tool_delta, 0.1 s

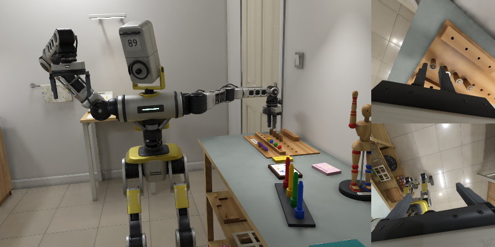R -435 162 1170, 0 100 0, -99 0 -13, 110. L 487 495 1799, 0 100 0, 46 0 -89, 29. Base. Camera 559, -1 24 97, 100 5 0

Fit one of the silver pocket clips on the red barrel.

R500500500 L500500513 B500500500
